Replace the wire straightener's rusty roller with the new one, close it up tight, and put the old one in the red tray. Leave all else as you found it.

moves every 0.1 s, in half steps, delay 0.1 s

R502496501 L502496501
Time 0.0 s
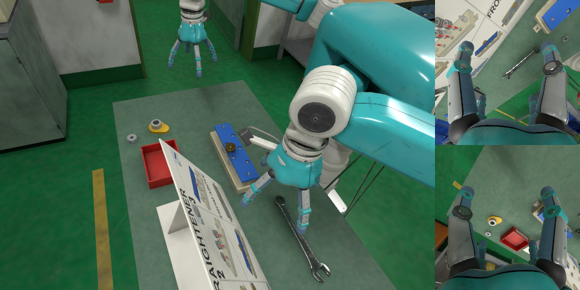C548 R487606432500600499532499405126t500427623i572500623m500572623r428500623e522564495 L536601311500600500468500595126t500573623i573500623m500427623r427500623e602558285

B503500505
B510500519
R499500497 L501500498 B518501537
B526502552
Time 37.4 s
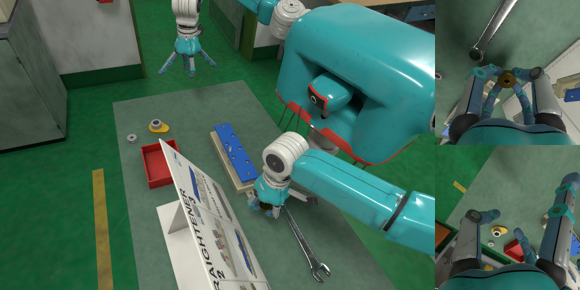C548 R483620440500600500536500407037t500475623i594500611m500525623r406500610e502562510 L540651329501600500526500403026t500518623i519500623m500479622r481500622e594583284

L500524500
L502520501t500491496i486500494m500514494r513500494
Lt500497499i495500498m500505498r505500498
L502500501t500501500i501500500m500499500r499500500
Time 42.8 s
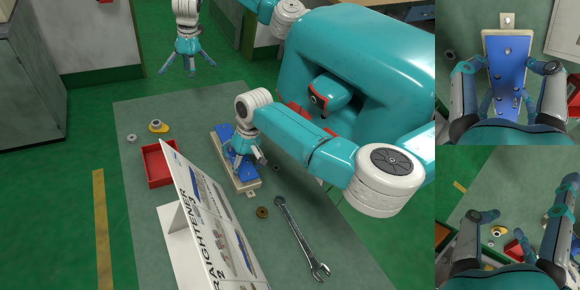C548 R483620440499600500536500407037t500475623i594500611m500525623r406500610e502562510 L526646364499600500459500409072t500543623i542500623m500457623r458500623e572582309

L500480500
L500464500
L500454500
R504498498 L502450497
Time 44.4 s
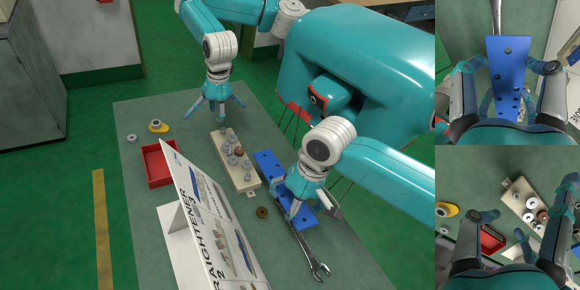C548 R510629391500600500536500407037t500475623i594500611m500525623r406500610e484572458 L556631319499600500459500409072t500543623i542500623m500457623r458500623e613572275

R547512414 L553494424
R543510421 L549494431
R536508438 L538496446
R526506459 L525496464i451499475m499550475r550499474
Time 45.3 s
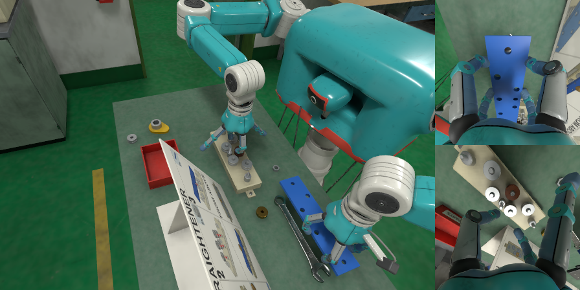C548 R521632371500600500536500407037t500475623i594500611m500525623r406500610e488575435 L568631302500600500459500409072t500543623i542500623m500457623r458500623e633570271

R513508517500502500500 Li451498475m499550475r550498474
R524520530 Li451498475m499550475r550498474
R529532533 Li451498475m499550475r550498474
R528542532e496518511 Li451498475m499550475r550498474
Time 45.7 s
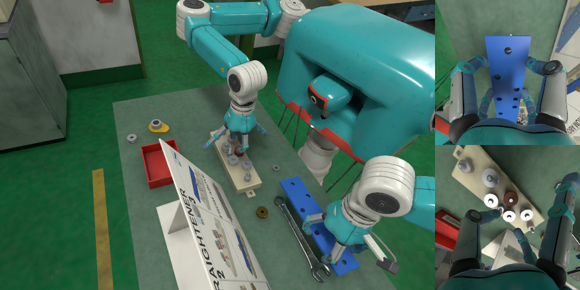C548 R524636375500600500535500406037t500475623i594500611m500525623r406500610e487578438 L568631302500600500459500409072t500543623i542500623m500457623r458500623e633570271

R519544520 Li451498475m499550475r550498474
R508542507t500504500m500496500r498500498 Li451498475m499550475r550498474
R503536502t500505500 Li451498475m499550475r550498474
R502526501t500505500m500496500 Li451498475m499550475r550498474
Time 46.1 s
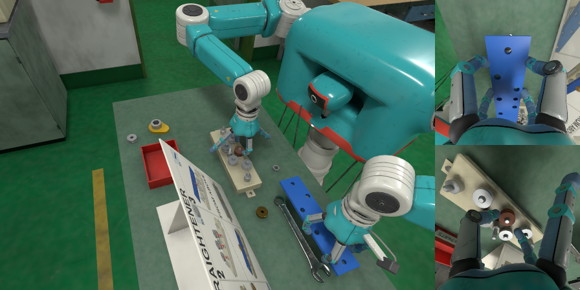C548 R527645378500600500535500406034t500477623i594500611m500524623r406500610e487582438 L568631302500600500459500409072t500543623i542500623m500457623r458500623e633570271

R502512501t500505500m500495500 Li451498475m499550475r550498474
Rt500501500m500499500 Li451498475m499550475r550498474
Rt500505498i501500499m500493497r499500499 Li451498475m499550475r550498474
Rt500508495i499500501m500487494r501500501 Li451498475m499550475r550498474
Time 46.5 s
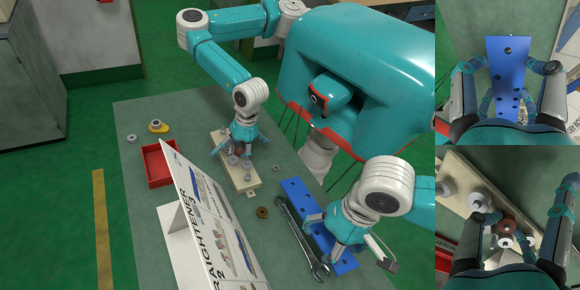C548 R527648378501600500535500406029t500480623i594500611m500521623r406500611e487584438 L568631302500600500459500409072t500543623i542500623m500457623r458500623e633570271

R499496502t500511494i496500503m500484492r504500503 Li451498475m499550475r550498474
R500480500i494500504r506500504 Li451498475m499550475r550498474
R502460501t500511496i494500504m500484493r506500504 Li451498475m499550475r550498474
R502446501t500512495i494500504m500482492r506500504 Li451498475m499550475r550498474
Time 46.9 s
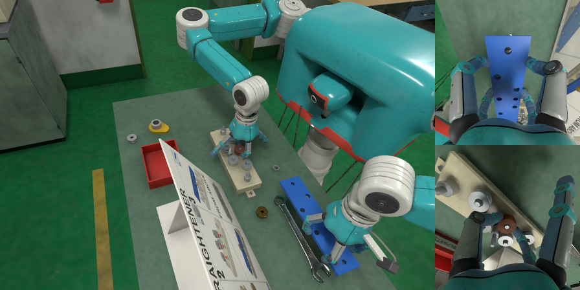C548 R527645378501600500535500406026t500481622i588500615m500520622r412500615e487582438 L568631302500600500459500409072t500543623i542500623m500457623r458500623e633570271

R497444505t500513494i494500504m500481491r506500504 Li451498475m499550475r550498474
R485450526i494500503m500480490r506500503 Li451498475m499550475r550498474
R471458550t500514493i494500503r506500503 Li451497475m499550475r550498474
R455476571i495500503r505500503 Li451497475m499550475r550497474
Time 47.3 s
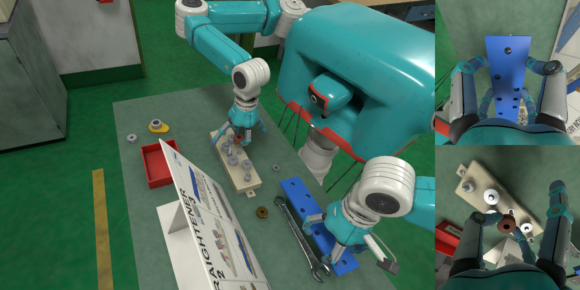C548 R523634383500600500535500406026t500481623i581500619m500520622r419500619e485575445 L568631301500600500459500409072t500543623i542500623m500457623r458500623e633570271

R449492581i495500503r505500503 Li451497475m499550475r550497474
R448498583 Li451497475m499550475r550497474
R447500585499498502500 Li451497475m499550475r550497474
R446500586e512484611 Li451497475m499550475r550497474
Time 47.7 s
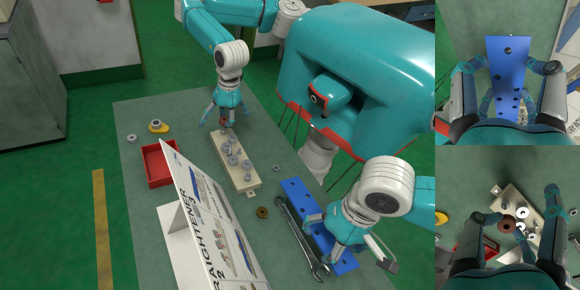C548 R511634401500600499535499406025t500481623i577500622m500520622r424500622e483574469 L568631302500600500459500409072t500543623i542500623m500457623r458500623e633570271

R448500583 Li451497475m499550475r550497474
R452508576 Li451497475m499550475r550497474
R460520565 Li451497475m499550475r550497474
R474540545 Li451497475m499550475r550497474
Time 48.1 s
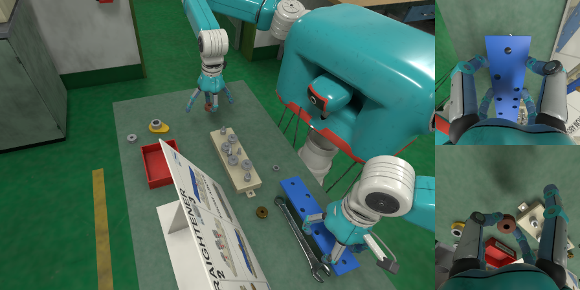C548 R500637418500600499536499407025t500481623i576500622m500520622r424500622e488572489 L568631302500600500459500409072t500543623i542500623m500457623r458500623e633570271

R486558524502500501500 Li451497475m498550475r550497474
R492564509 Li451497475m498550475r550497474
R498560503 Li451497475m498550475r550497474
R502544501 Li451497475m498550475r550497474
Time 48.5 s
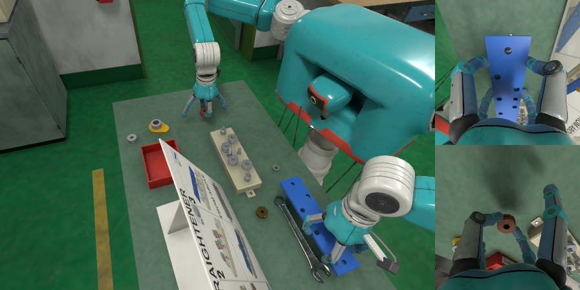C548 R498650421500600500536500407025t500481623i576500622m500520622r424500622e488579491 L568631302500600500459500409072t500543623i542500623m500457623r458500623e633570271

R502528501 Li451497475m498550475r550497474
R502520501 Li451497475m498550475r550497474
R502518501t500511495m500485493 Li451497475m498550475r550497474
Rt500504498m500495498 Li451497475m498550474r550497473
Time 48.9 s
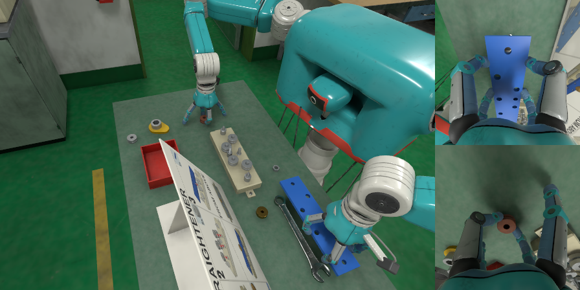C548 R498656421500600500536500407026t500481623i576500622m500520622r424500622e488582490 L568631302500600500459500409072t500543623i542500623m500457623r458500623e633570271

R500500500t500499500m500501500 Li451497475m498550474r550497473
Rt500498500m500502500 Li451497475m498550474r550497473
Rt500497500m500503500 Li451497476m498549475r550497474
Rt500497500m500503500 Li451497476m498549475r550497474
Rt500497500m500503500 Li451497476m498550475r550497474
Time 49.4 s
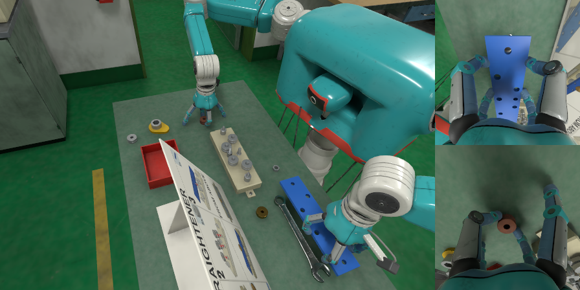C548 R498657420500600500536500407033t500478623i576500622m500523623r424500622e488582490 L568631302500600500459500409072t500543623i542500623m500457623r458500623e633570271

Rt500497500i508500495r492500495 Li451497476m498550475r550497474
Ri514500492r486500492 Li451497476m498550475r550497474
R502494501i515500490r485500490 Li451497476m498550475r550497474
R502478501t500499500i511500492r489500492 Li451497476m498550475r550497474
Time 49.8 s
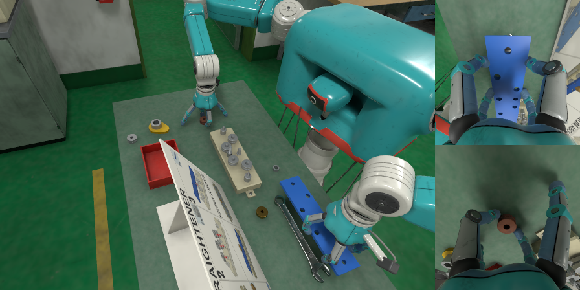C548 R498657421500600500536500407037t500475623i589500615m500525623r412500615e488582490 L568631302500600500459500409072t500543623i542500623m500457623r458500623e633570271

R502460501 Li451497476m498550475r550497474
R502444501m500501500 Li451497476m498550475r550497474
R498434499e505460507 Lt500469490i451497476m498550475r550497474
R485426494 Li451497476m498550475r550497474
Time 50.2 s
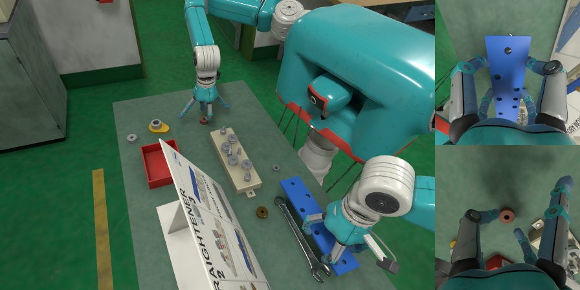C548 R498646420499600500536500407039t500474623i590500614m500526623r410500614e488576491 L568631302500600500459500409072t500543623i542500623m500457623r458500623e633570271

R469428487500496500500 Li451497476m498550475r550497474
R459454483501474498500 Li452497476m498549475r550497474
R447480479501452498500 Li452497476m498549475r550497474
R432496470500440500500 Li452497476m498549475r550497474
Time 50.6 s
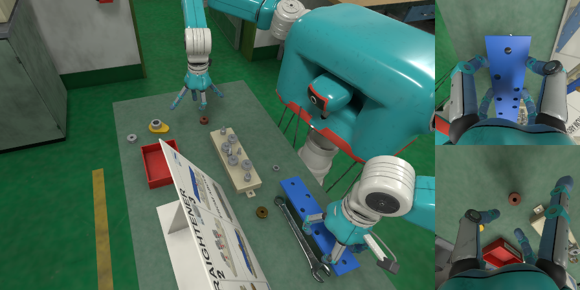C548 R489636417500600500552500415039t500474623i590500614m500526623r410500614e488572489 L568631302500600500459500409072t500543623i542500623m500457623r458500623e633570271

R417500464500438500500 Li452496476m498550475r550497474
R409500462500436500500 Li452496476m498550475r550497474
R407498461500436500500 Li452496476m498549475r550497474
R407498461499436502500e486508441 Li452496476m498549475r550497474
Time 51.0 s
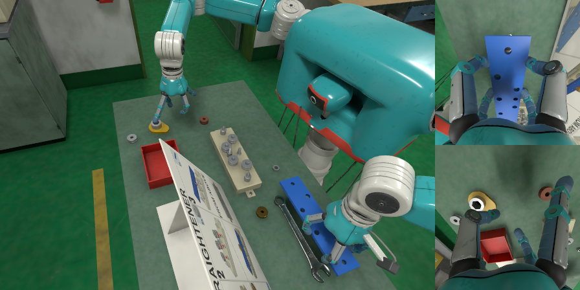C548 R469636408501600500586499448039t500474623i590500614m500526623r410500614e485576479 L568631302500600500459500409072t500543623i542500623m500457623r458500623e633570271

R407498461499436502500 Li452496476m498549475r550497474
R409498462499438502500 Li452496476m498549475r550496474
R409498462499438502500 Li452496476m498549475r550496474
R419498465501440503500 Li452496476m498549475r550496474
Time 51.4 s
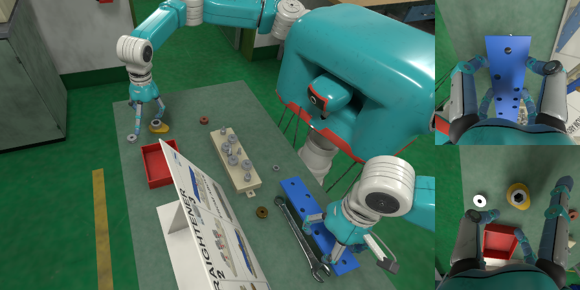C548 R449636399501600500600499493039t500474623i590500614m500526623r410500614e483579463 L568631302500600500459500409072t500543623i542500623m500457623r458500623e633570271

R434500471501446503500 Li452496476m498549475r550496474
R457508482499466502500 Li452496476m498549475r550496474
R477514491 Li452496476m498549475r550496474
R490510497 Li452496476m498549475r550496474
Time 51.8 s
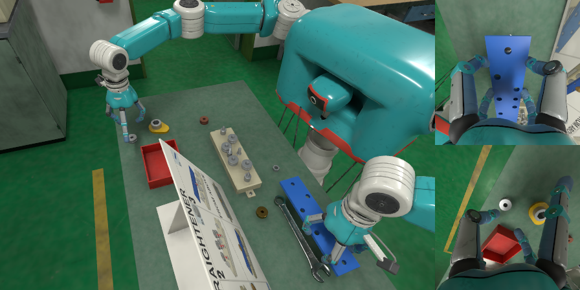C548 R438639394501600499598499519039t500474623i590500614m500526623r410500614e484581451 L568631302500600500459500409072t500543623i542500623m500457623r458500623e633570271

Li452496476m498549475r550496474
Li452496476m498549475r550496474
Li452496476m498549475r550496474
R501500503 Li452496476m498549475r550496474
R501514503 Li452496476m498549475r550496474
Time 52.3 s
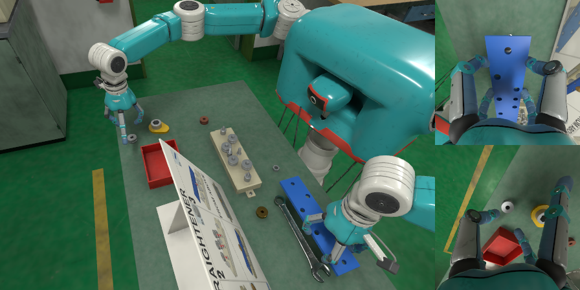C548 R438639394500600499598500519039t500474623i590500614m500526623r410500614e484582450 L568631302500600500459500409072t500543623i542500623m500457623r458500623e633570271

R499532502502500501500 Li452496476m498549475r550496474
R499544502 Li452496475m498549474r550496473
R502550501 Li452496476m498549475r550496474
R501544503 Li452496476m498549475r550496474
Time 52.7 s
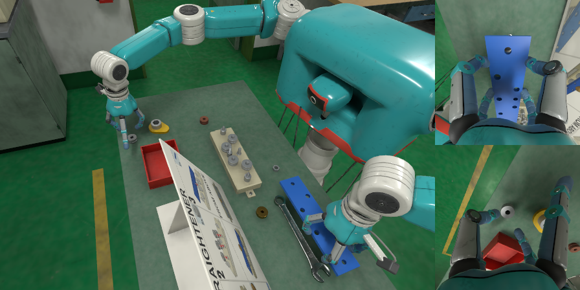C548 R437647394500600500598500519039t500474623i590500614m500526623r410500614e484587449 L568631302500600500459500409072t500543623i542500623m500457623r458500623e633570271

R501534503t500504500i507500494m500497500r493500494 Li452496476m498549474r550496473
R502526501m500490500 Li452496476m498549474r550496473
R502520501t500504500e501506494 Li452496476m498549475r550496474
R502510501t500504500m500495500 Li452496476m498549475r550496474
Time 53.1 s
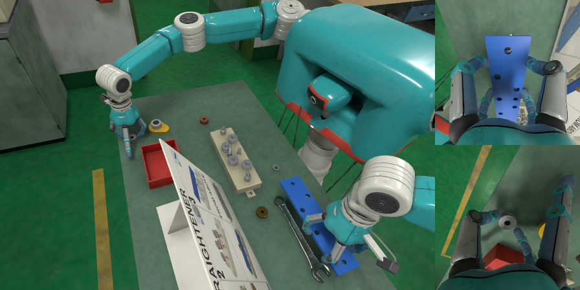C548 R437655394500600500598500519031t500477623i593500611m500522623r407500611e485590448 L568631302500600500459500409072t500543623i542500623m500457623r458500623e633570271

Rt500501500m500499500 Li452496476m498549474r550496473
Rt500505498i501500499m500492496r499500499 Li452496476m498549474r550496473
Rt500511495i498500501m500484492r502500501 Li452496476m498549474r550496473
R502492501t500515493i495500504m500478489r504500504 Lt500470490i452496476m498549474r550496473
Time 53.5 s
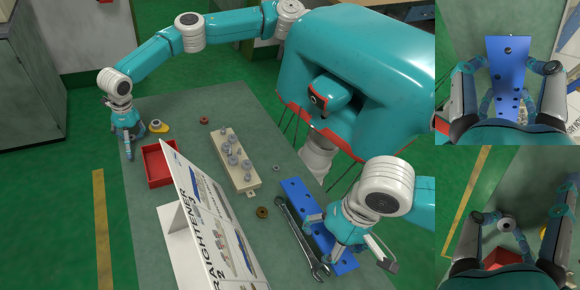C548 R437656394500600500598500519027t500479623i593500611m500519623r407500611e485590448 L568631302500600500459500409072t500543623i542500623m500457623r458500623e633570271

R502472501t500514493i494500504m500480489r505500504 Li452496476m498549474r550496473
R502446501t500514493i496500503m500480489r505500503 Li452496476m498549474r550496473
R504422500i498500502m500480490r504500503 Li452496476m498549474r550496473
R512408500r505500503 Li452496476m498549474r550496473
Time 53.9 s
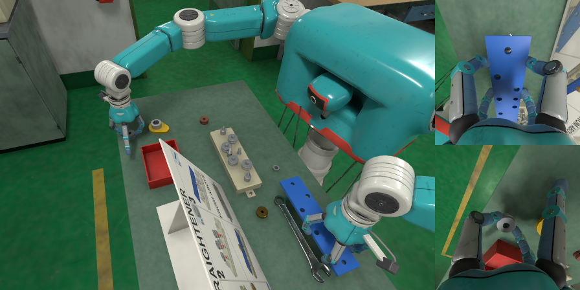C548 R438647394500600500598500519026t500479623i585500618m500518622r413500616e484585450 L568631302500600500459500409072t500543623i542500623m500457623r458500623e633570271

R534416494500502500500r506500503 Li452496476m498549474r550496473
R557434489500508500500i499500500r503500502 Li452496476m498549474r550496473
R569462489500528500500i498500501r504500502e498470531 Li452496476m498549474r550496473
R571484488500548500500i497500502r505500502 Li452496476m498549474r550496473
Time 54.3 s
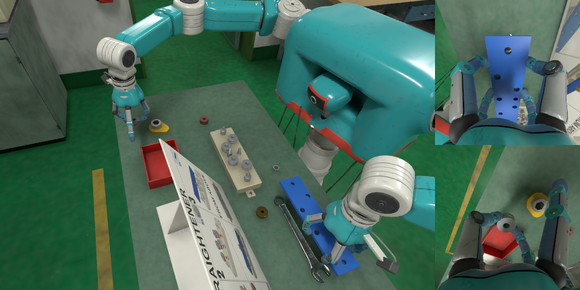C548 R448633392499600500600501509026t500480622i584500618m500518623r417500619e483577456 L568631302500600500459500409072t500543623i542500623m500457623r458500623e633570271

R585494484500554500500i496500502r503500502 Li452496476m498549474r550496473
R598498482498550499500r503500502 Li452496476m498549474r550496473
R605498482498548499500i498500501r503500501 Li452496476m498549474r550496473
R602498483500548500500i497500501r501500500 Li452495476m498549474r550496473
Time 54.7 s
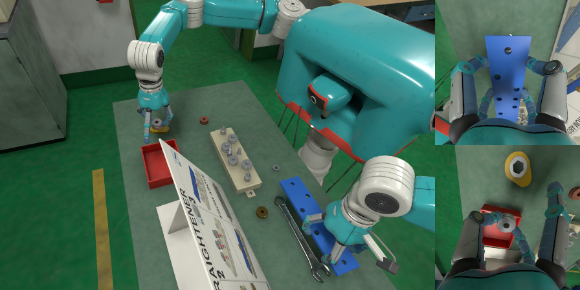C548 R468633388500600500596500472026t500480622i580500620m500518623r422500621e483576460 L568631302500600500459500409072t500543623i542500623m500457623r458500623e633570271

R606498480500548500500 Li452495476m498549474r550496473
R606498480498548499500i497500501r501500500 Li452495476m497549474r550496473
R603498481498548499500i497500501e501492478 Li452495476m497549474r550496473
R603498481500548500500 Lt500470491i452495477m497549475r550496474
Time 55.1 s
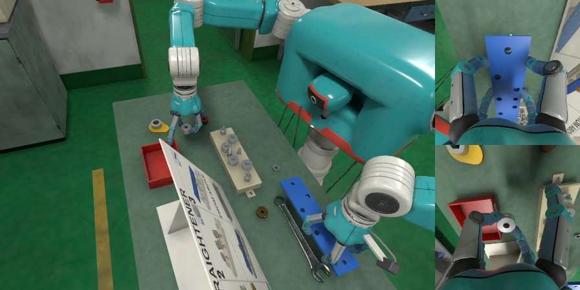C548 R491633385499600500580500440026t500480622i577500621m500518623r424500621e483575457 L568631302500600500459500409072t500543623i542500623m500457623r458500623e633570271

R604498479500546500500 Li452495477m497549475r550496474
R606498480498548499500 Li452495476m497549474r550496473
R601498482498548499500 Li452495476m497549474r550496473
R597500484500546500500 Li452495476m497549474r550496473
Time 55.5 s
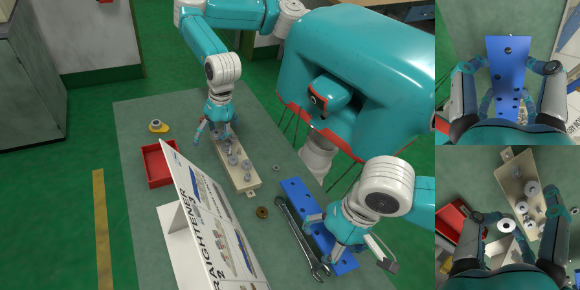C548 R514634380500600500554500416026t500480622i576500621m500518623r425500622e485575447 L568631302500600500459500409072t500543623i542500623m500457623r458500623e633570271

R577506487500536500500 Li452495477m497549475r550496474
R554514490498526499500 Li452495477m497549475r550496474
R530526496498514499500 Li452495477m497549475r550496474
R514532499 Li452495476m497549474r550495473
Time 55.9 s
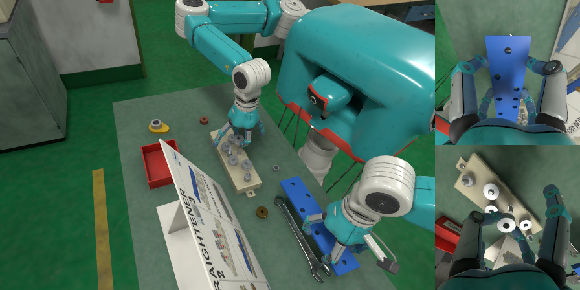C548 R526638378499600500536500407026t500480622i576500621m500518623r425500622e487577439 L568631302500600500459500409072t500543623i542500623m500457623r458500623e633570271

R507520500 Li452495476m497549474r550495473
Li453495476m497549474r550495473
Li453495476m497549474r550495473
Li453495476m497549474r550495473
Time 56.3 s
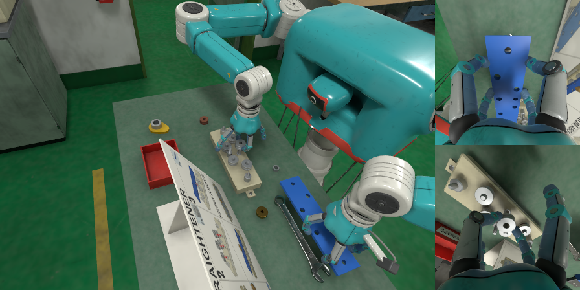C548 R527640378500600500536500407026t500480622i576500621m500518623r425500622e487579438 L568631302500600500459500409072t500543623i542500623m500457623r458500623e633570271

Li453495477m497549475r550495473
R502500501501502498500 Li453495477m497549475r550495473
R502504501 Li453495477m497549475r550495473
R503506499 Li453495477m497549475r550495473
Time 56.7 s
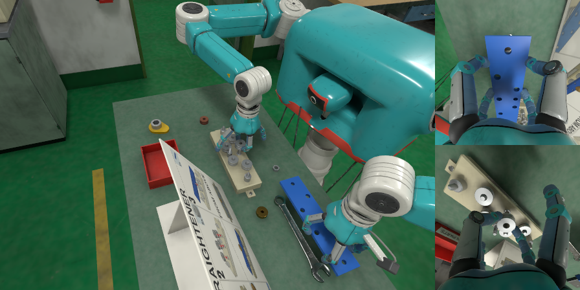C548 R527641378501600500535500406026t500480622i576500621m500518623r425500622e487580438 L568631302500600500459500409072t500543623i542500623m500457623r458500623e633570271

R502506501 Li453495477m497549475r550495473
R502506501 Li453495477m497549475r550495473
R502506501e502498497 Li453495477m497549475r550495473
Li453495477m497549474r550495473
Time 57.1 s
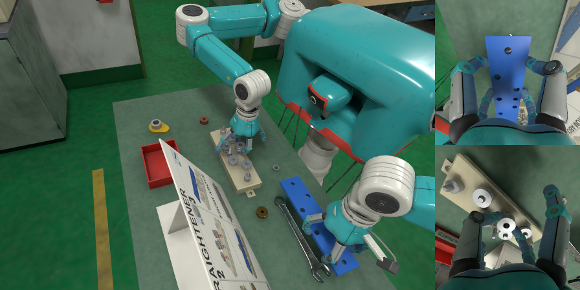C548 R527643378501600500535500406026t500480622i576500621m500518623r425500622e487580438 L568631302500600500459500409072t500543623i542500623m500457623r458500623e633570271

Li453495477m497549474r550495473
Li453495477m497549475r550495473
Li453495477m497549475r550495473
R501498503 Li453495477m497549474r550495473
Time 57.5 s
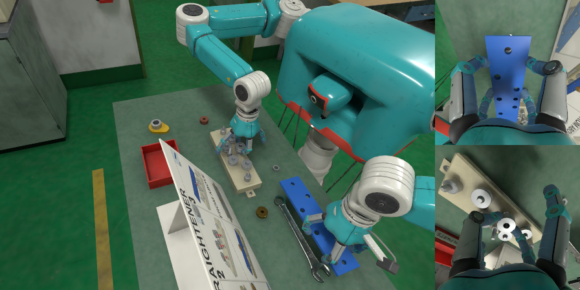C548 R527643378501600500535500406026t500480622i576500621m500518623r425500622e487580438 L568631302500600500459500409072t500543623i542500623m500457623r458500623e633570271

R501506503 Lt500471491i453495477m497549474r550495473
R501514503 Li453495477m497549474r550495473
R501516503502500501500 Li453495477m497549474r550495473
R501516503t500510495m500484492 Li453495477m497549474r550495473
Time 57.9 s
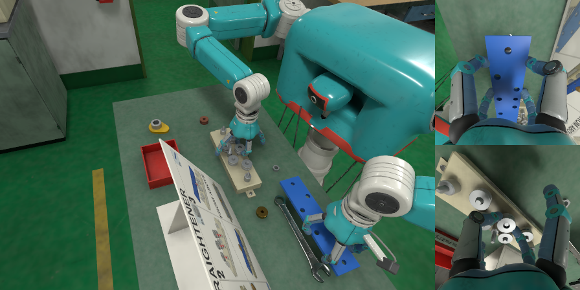C548 R527646378500600500535500406026t500480622i576500621m500519623r425500622e487582438 L568631302500600500459500409072t500543623i542500623m500457623r458500623e633570271

R502510504t500504499m500494498 Li453495477m497549474r550495473
Rt500499500m500501500 Li453495477m497549474r550495473
Rt500498500m500502500 Li453495477m497549474r550495473
Rt500496500m500502500 Li453495477m497549474r550495473
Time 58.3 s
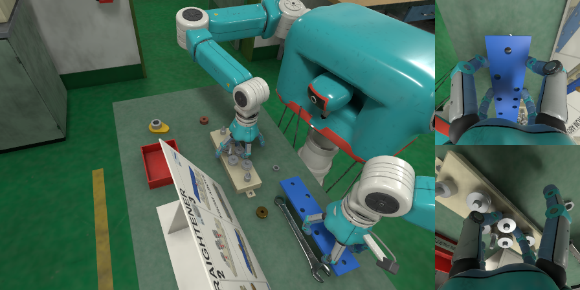C548 R527648378500600501535500406030t500478623i576500621m500521623r425500622e487583437 L568631302500600500459500409072t500543623i542500623m500457623r458500623e633570271

Rt500496500m500503500 Li453495477m497549474r550495473
Rt500498500i501500499m500503499r499500499 Li453495477m497549474r550495473
Li453495477m497549474r550495473
Ri511500494m500503500r490500495 Li453495477m497549474r550495473
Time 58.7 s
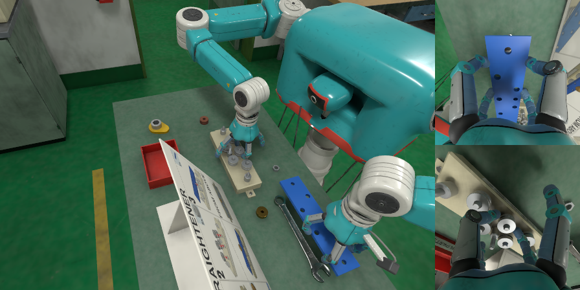C548 R527648378500600501535501406036t500475623i576500621m500524623r424500621e487583437 L568631302500600500459500409072t500543623i542500623m500457623r458500623e633570271

R500494500t500499500i513500493r485500492 L500496504i453495477m497549474r550495473
R500478500i515500491r485500491 L488496521i453494477m497549474r550495473
R502458501i511500493r490500493 L474496541i453494477m497549474r550495473
R502444501i508500494r493500494 L462496561i453494477m497549474r550495473
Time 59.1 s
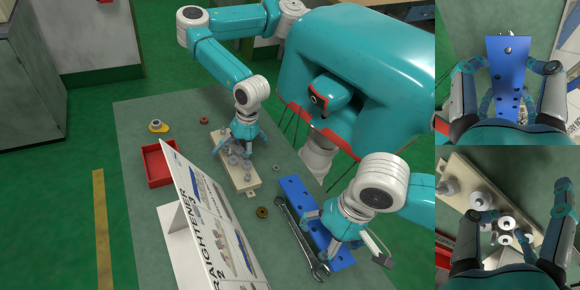C548 R527644378500600501535501406038t500474623i591500612m500526623r409500613e487580438 L565631306500600500459500409072t500543623i542500623m500457623r458500623e628571271

R500436504r495500496 L454496575502500501500i453494477m497549474r550495473e421506517
R488432521i502500498 L449496581i453494477m497549474r550495473
R474436541 L448498583i453494477m497549474r550495473
R460456562i502500498 L448498586502500501500i453494477m497549474r550495473
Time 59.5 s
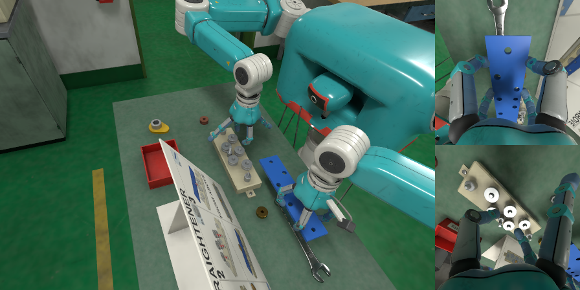C548 R524630383500600501535501406038t500474623i594500611m500526623r404500609e486572444 L553631323499600501459500409072t500543623i542500623m500457623r458500623e609573276

R451474578i502500498 L448496586i453494477m497549474r550495473
R447486585 L447496585t500471492i453494478m497549475r550495473
R445486584i502500498 L446498586i453494478m497549475r550495473
R445486584 L447498585502500501500i453494478m497549475r550495473e424498565
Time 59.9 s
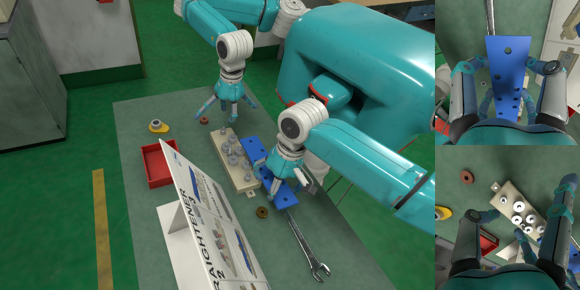C548 R512626400500600500535500406038t500474623i593500612m500526623r404500609e484570467 L541632341499600501459500409072t500543623i542500623m500457623r458500623e590574288

R448486583e519484603 L450498582i453494478m497549475r550495473
R447486585i502500498e527482601 L452496579i453494478m497549475r550495473
R445486584i504500496e534484598 L456496572503500502500i453494478m497549475r550495473
R446488582e539484592 L465506556i453494478m497549475r550495473
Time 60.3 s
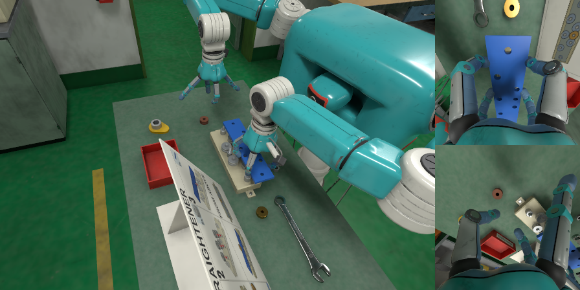C548 R499624418500600500535500406038t500474623i592500613m500526623r404500609e489566490 L530632358499600502459501409072t500543623i542500623m500457623r458500623e576574302

R447486580 L475514539i453494478m497549475r550495473
R451486578 L487524523i453494478m497549475r550495473
R454488573 L496526511i453494478m497549475r550495473
R463490557 L500518504i453494478m497549475r550495473
